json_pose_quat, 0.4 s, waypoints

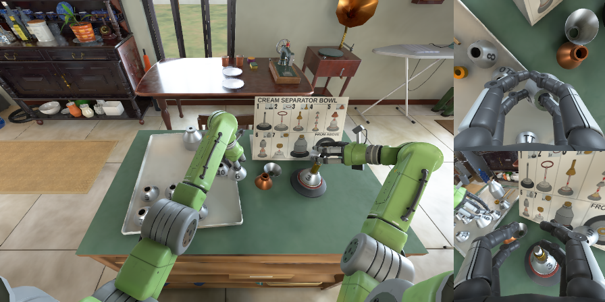R 591 -351 199, 61 58 -54, 55 -80 -23, 33, tips 18 -24 147, 18 25 147, -18 26 146, -18 -25 147. L 618 -35 104, 21 -18 -96, -65 -76 0, 0, tips 18 6 146, 18 -7 146, -18 -9 145, -18 9 145. Base. Camera 115 -3 694, 70 0 -72, 0 -100 0
{"right": {"position": [0.591, -0.351, 0.199], "rotation": [0.238, -0.852, -0.208, -0.417], "gripper": 0.033, "thumb": [0.018, -0.024, 0.147], "index": [0.018, 0.025, 0.147], "middle": [-0.018, 0.026, 0.146], "ring": [-0.018, -0.025, 0.147]}, "left": {"position": [0.618, -0.035, 0.104], "rotation": [0.048, 0.929, -0.342, 0.133], "gripper": 0.000, "thumb": [0.018, 0.006, 0.146], "index": [0.018, -0.007, 0.146], "middle": [-0.018, -0.009, 0.145], "ring": [-0.018, 0.009, 0.145]}, "base": [0.000, 0.000, 0.000]}

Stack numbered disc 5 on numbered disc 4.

{"right": {"position": [0.607, -0.322, 0.204], "rotation": [0.232, -0.878, -0.072, -0.412], "gripper": 0.017, "thumb": [0.018, -0.015, 0.145], "index": [0.018, 0.015, 0.145], "middle": [-0.018, 0.017, 0.145], "ring": [-0.018, -0.016, 0.145]}, "left": {"thumb": [0.018, 0.005, 0.145], "index": [0.018, -0.003, 0.144], "middle": [-0.018, -0.007, 0.145], "ring": [-0.018, 0.007, 0.145]}}
